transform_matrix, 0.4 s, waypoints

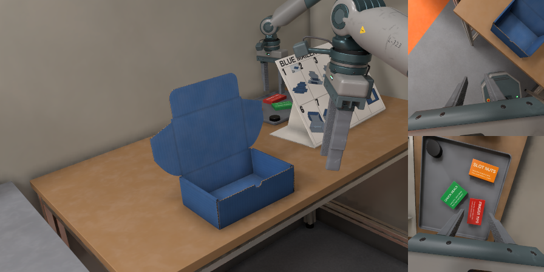R 445 -730 834, 0 1 -100, 71 -70 -1, 72. L 395 287 1014, 17 0 -98, 0 -100 0, 50. Base. Camera 532 1077 1402, 11 -92 -38, -99 -8 -10
right matrix: 0.700 0.714 -0.004 0.445 0.714 -0.700 0.009 -0.730 0.004 -0.009 -1.000 0.834; gripper: 0.072
left matrix: 0.985 0.000 0.173 0.395 0.000 -1.000 0.003 0.287 0.173 -0.003 -0.985 1.014; gripper: 0.050
base: 0.000 0.000 0.000

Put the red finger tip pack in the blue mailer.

right matrix: 0.700 0.714 -0.001 0.444 0.714 -0.700 0.003 -0.730 0.002 -0.003 -1.000 0.798
left matrix: 0.985 0.000 0.173 0.396 0.000 -1.000 0.003 0.287 0.173 -0.003 -0.985 1.014
